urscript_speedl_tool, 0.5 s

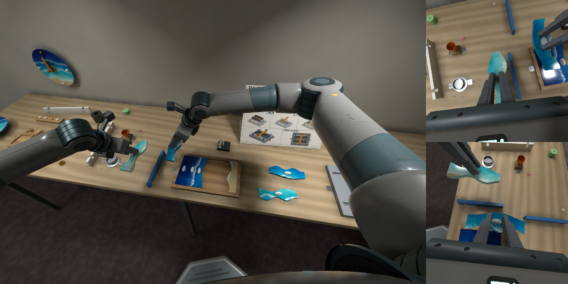R -172 554 478, -52 84 12, 22 -1 98, 28. L -330 552 427, 10 88 47, 98 0 -22, 12. Base. Camera 700, 0 76 65, 100 0 0

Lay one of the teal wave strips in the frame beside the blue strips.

speedl(in_tool([-0.001, 0.001, -0.001, 0.00, 0.00, 0.00]), a=5) # right
rq_move(254) # right
speedl(in_tool([0.001, 0.001, 0.000, 0.00, 0.00, 0.00]), a=5) # left
rq_move(254) # left
set_base([-0.124, -0.226, 0.097])
